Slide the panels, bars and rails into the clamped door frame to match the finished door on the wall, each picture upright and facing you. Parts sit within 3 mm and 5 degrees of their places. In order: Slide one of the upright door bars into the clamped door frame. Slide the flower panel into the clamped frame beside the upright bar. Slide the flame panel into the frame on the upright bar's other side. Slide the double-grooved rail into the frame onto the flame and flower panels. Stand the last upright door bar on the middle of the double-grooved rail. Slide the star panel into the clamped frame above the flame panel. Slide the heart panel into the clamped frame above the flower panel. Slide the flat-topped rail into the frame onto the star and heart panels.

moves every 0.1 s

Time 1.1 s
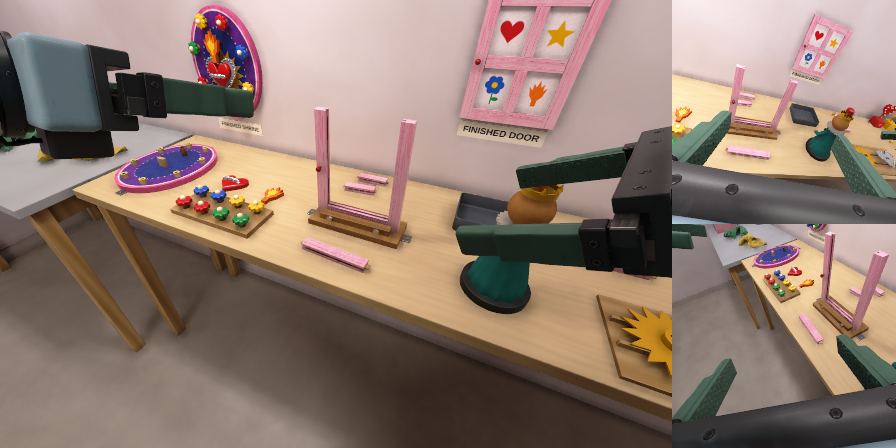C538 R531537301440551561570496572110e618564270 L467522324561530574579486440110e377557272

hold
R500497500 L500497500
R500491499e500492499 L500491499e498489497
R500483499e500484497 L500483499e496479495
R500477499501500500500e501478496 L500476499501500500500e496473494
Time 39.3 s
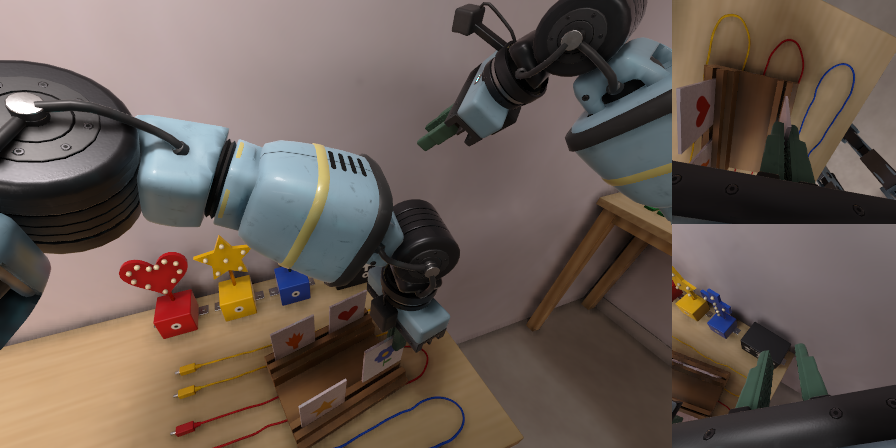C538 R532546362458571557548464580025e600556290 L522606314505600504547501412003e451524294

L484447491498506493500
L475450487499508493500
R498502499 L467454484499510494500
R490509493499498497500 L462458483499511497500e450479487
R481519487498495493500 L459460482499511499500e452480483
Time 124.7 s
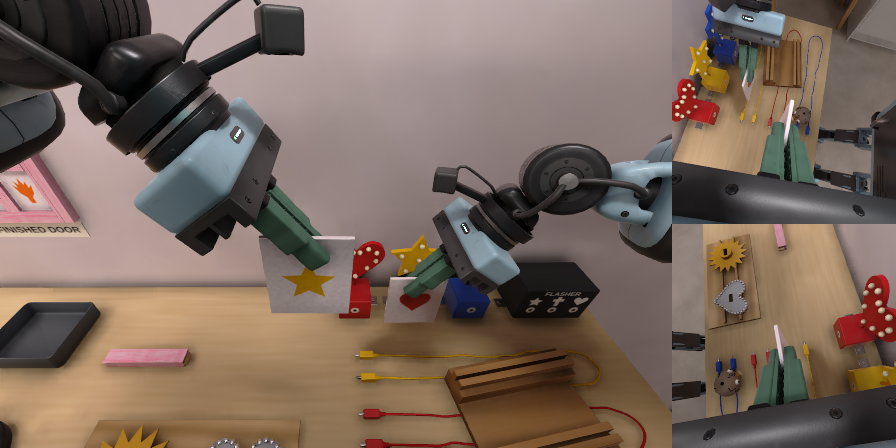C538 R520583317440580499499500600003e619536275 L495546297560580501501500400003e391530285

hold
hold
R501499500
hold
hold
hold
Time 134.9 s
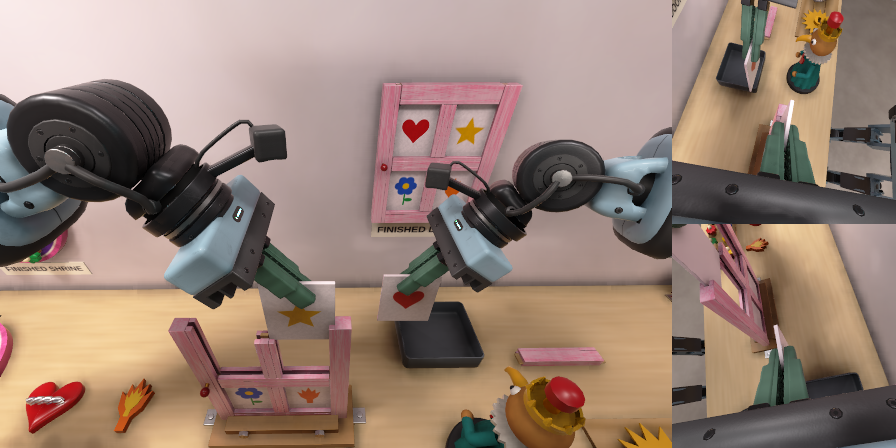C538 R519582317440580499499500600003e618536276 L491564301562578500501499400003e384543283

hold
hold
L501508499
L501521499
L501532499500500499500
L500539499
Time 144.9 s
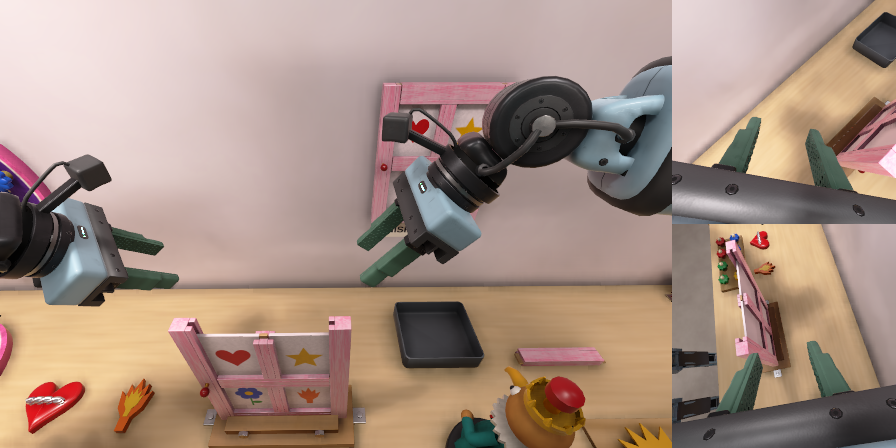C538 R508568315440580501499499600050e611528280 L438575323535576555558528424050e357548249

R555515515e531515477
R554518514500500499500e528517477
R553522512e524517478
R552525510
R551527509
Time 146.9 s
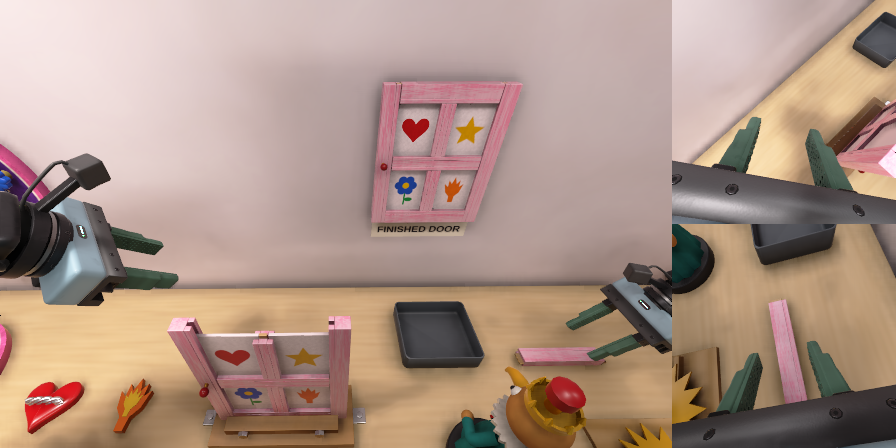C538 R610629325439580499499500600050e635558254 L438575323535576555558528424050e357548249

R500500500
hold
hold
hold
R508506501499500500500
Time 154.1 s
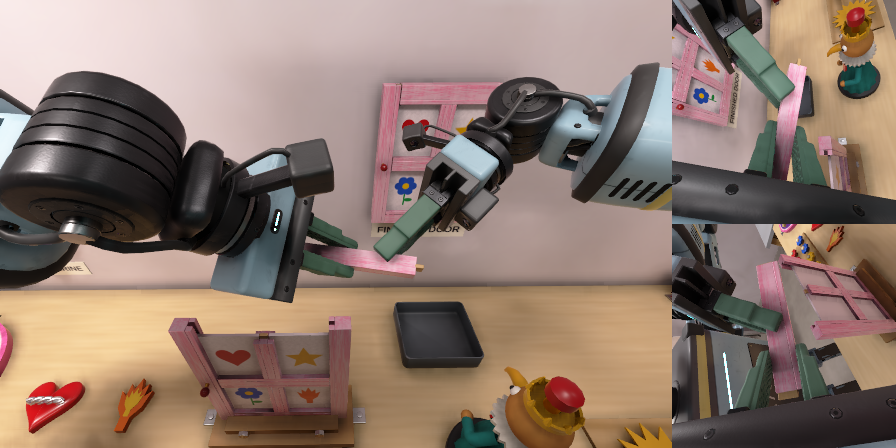C538 R508556304429548448516582554027e608531283 L501557307565568535483557420017e390538286

R500500500500500500525
R500499500
hold
hold
hold
hold
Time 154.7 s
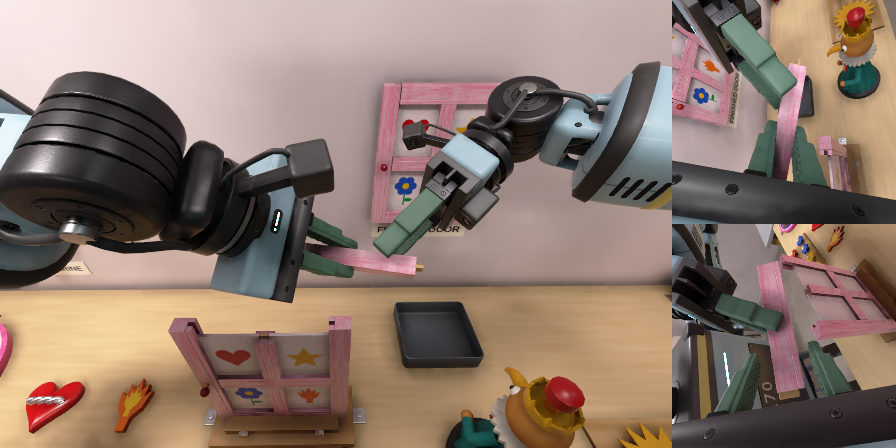C538 R508556304429548448516582554052e608531283 L501557307565568535483557420017e390538286

R509494506 L496504495496500500500
R517489513501500500500 L490509489491500500500
R517488514505500499500 L484512486485499500500
R511491511511499497500 L479512485480497500500e484506489
R502493508519498496500 L474510485477494501500e482504487
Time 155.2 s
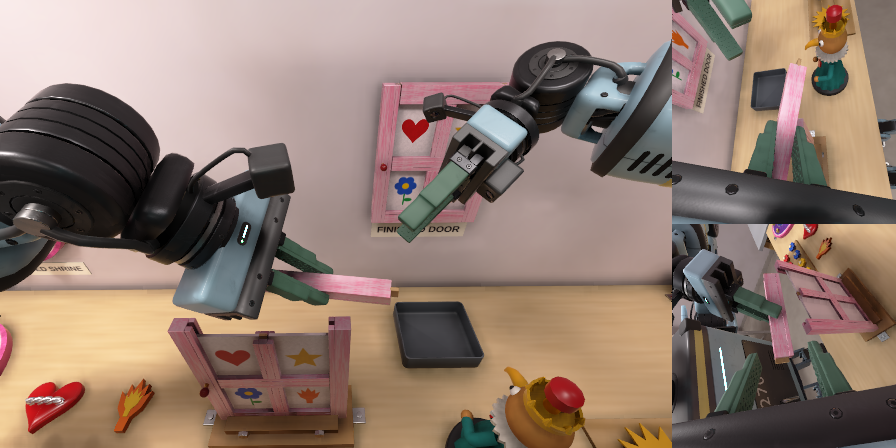C538 R515551310430555454517575564052e609529282 L493562301564575518486535407017e385541283

R496496505526497495500 L471509487476492502500e481506486
R494498504528496496500 L471509490478491502500e482505485
R494498504528496497500 L474510493482491502500
R494499504528495498500 L480510495487492502500
R493498504528494499500e504488491 L486507497492495501500
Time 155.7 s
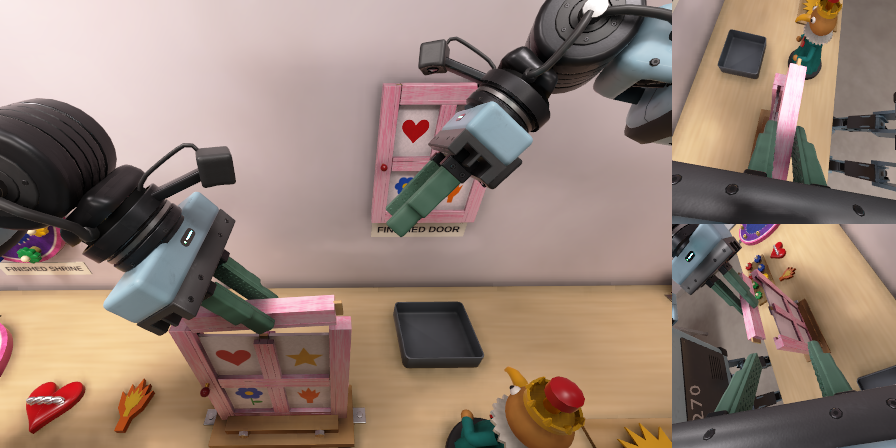C538 R511550313437576484514531594052e610521278 L480567297560580502501502400017e376544275

R492499504526494500500e505490491 L492504498496498501500
R491499503524494501500e504493493
R491499502518496502500
R493499502513497502500
R496499501
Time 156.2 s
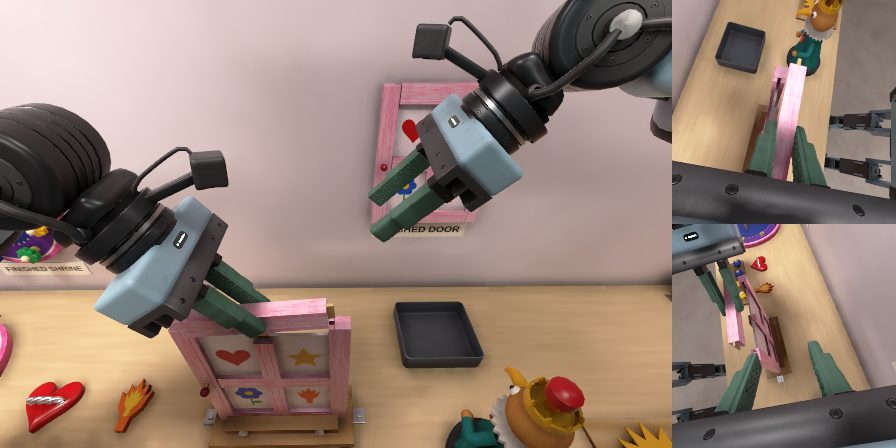C538 R507549314435576506505496600052e611517275 L479568297560580501502499400017e374544274

R498500500502500501500
hold
hold
L500502507
L500504512500501500500
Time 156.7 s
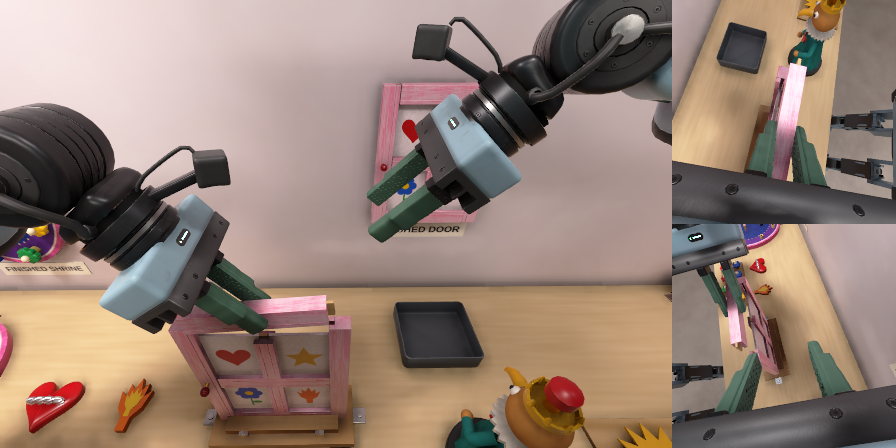C538 R507550314435575507505496600052e611517275 L479569299560580500501500400017e375545275

L500507511
L500509506
L500510502
L499510500
L498507500
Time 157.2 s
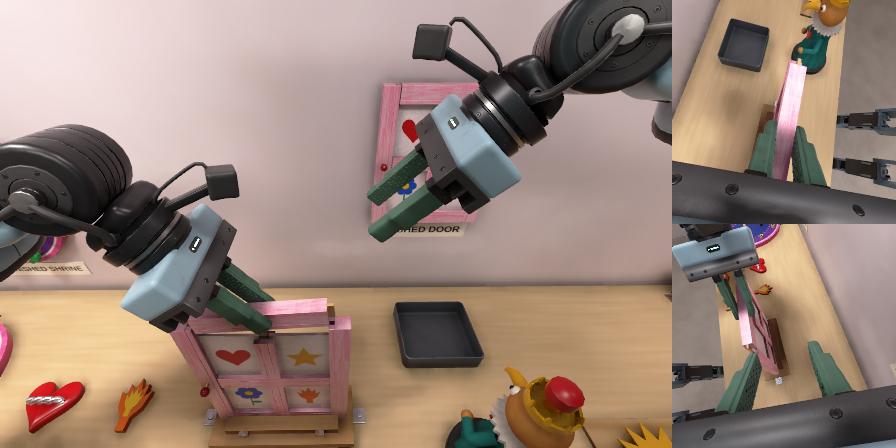C538 R507550314435575507505496600052e611517275 L478574301560580500501500400017e375548275

L497504500500500501500
L498503500500500503500
L499504500500500504500
L500505500500500504500
L500506500500500504500
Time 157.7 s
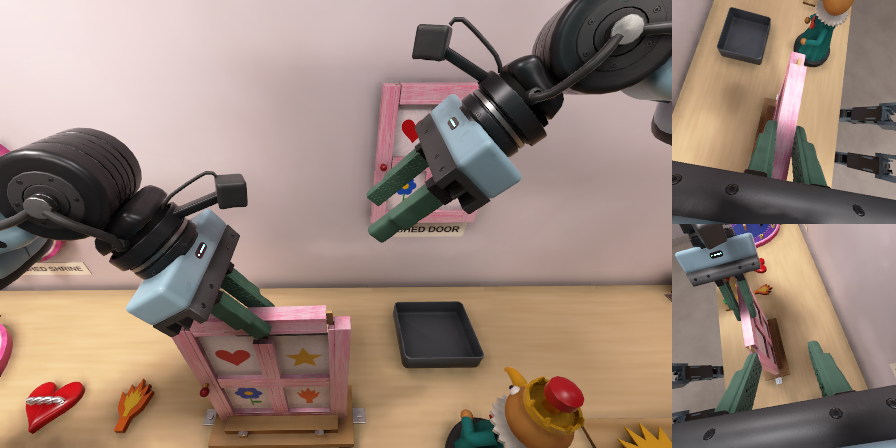C538 R507550314435575507505496600052e611517275 L478576301555584500501500400017e376547276

L500507500500500503500
L501508500500500502500
L501509500
L500508500
hold
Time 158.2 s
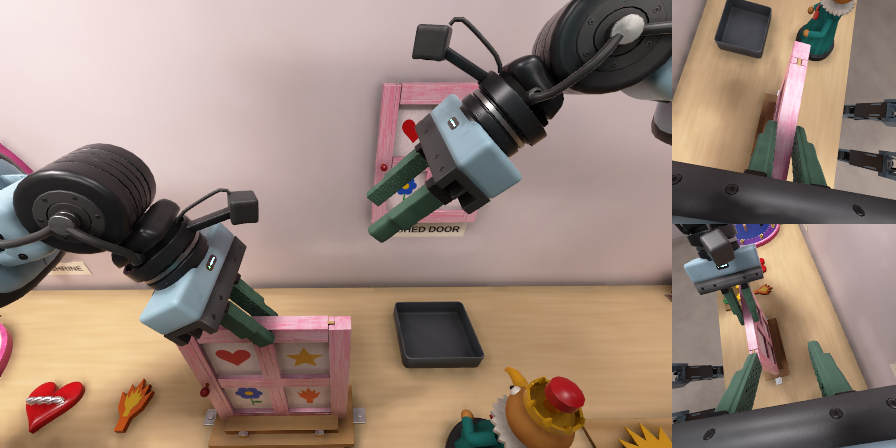C538 R507550314435575507505496600052e611517275 L478580301553585500501500400017e377548277

hold
hold
hold
L500500500500500500519
hold
hold
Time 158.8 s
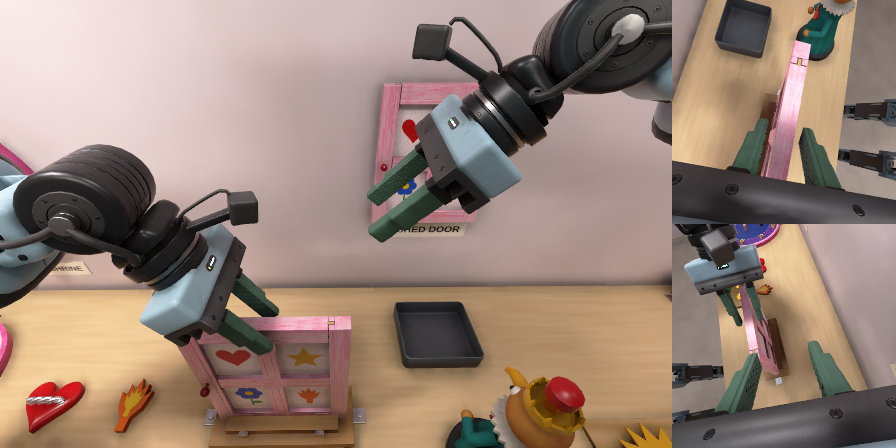C538 R507550314435575507505496600052e611517275 L478580301553585500501500400036e377548277

hold
hold
L500499500
hold
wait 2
L494490500
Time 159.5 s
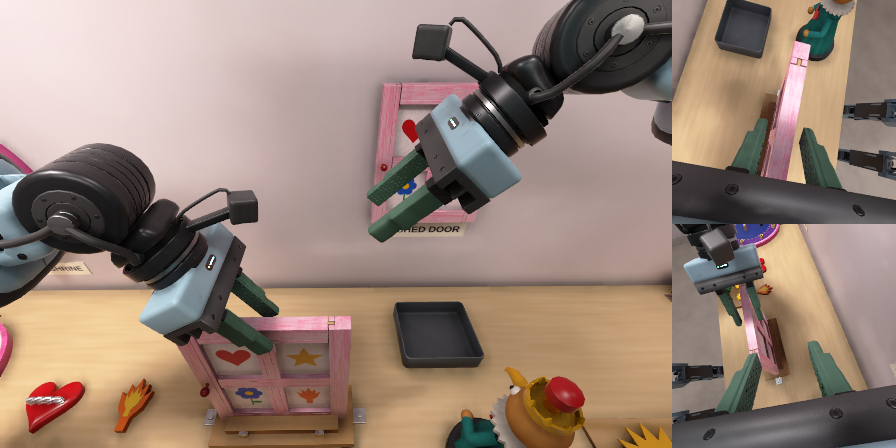C538 R507550314435575507505496600052e611517275 L478580301553585500501499400036e377548277

L487480499
L479474492
R500500500 L473472483499501500500
L470472475e476488471
L468474471e475489466
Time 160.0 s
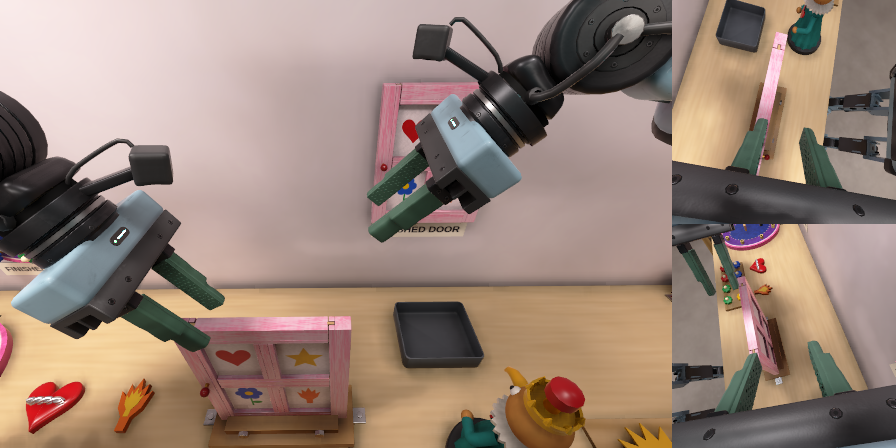C538 R507550314435575507505496600052e611517275 L464565292553585499500499400036e368543267

L468476470e476492464
L470479472500500501500
L476484478500499501500
L483488484
L491494492
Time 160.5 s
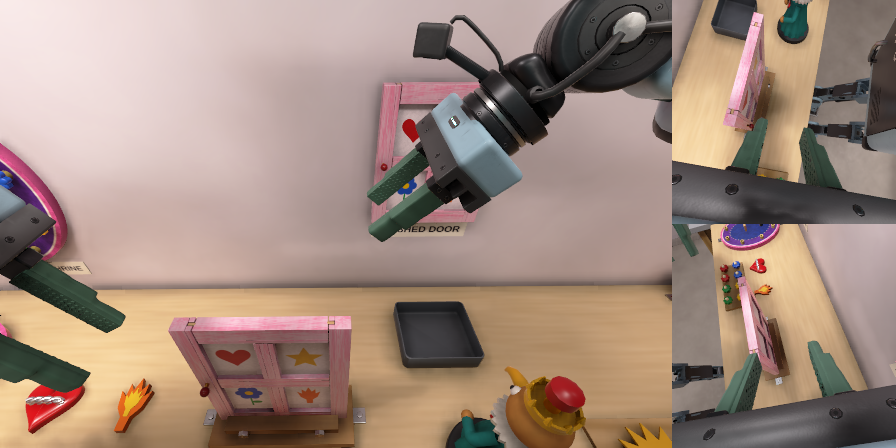C538 R507549314435575507505496600052e611517275 L452555281553585500501500400036e359540251

hold
hold
hold
hold
hold
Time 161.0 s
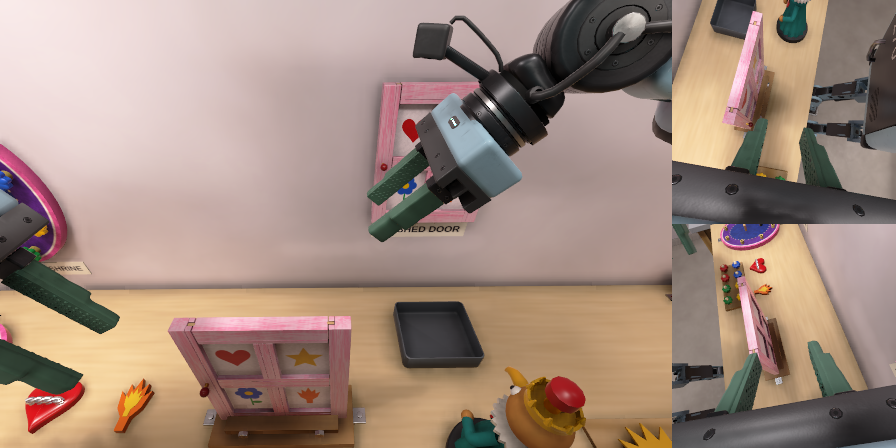C538 R507549314435575507505496600052e611517275 L451555280553585500501500400036e358540250

hold
hold
hold
hold
hold
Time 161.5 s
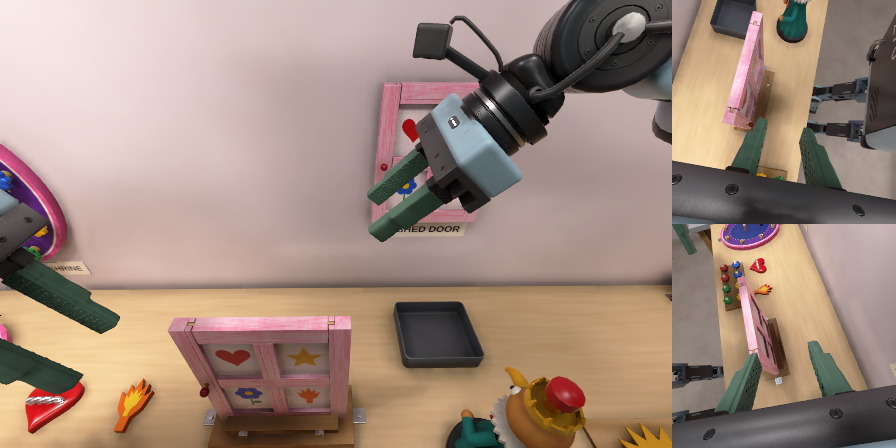C538 R507549314435575507505496600052e611517275 L451555280553585500501500400036e358540250

done
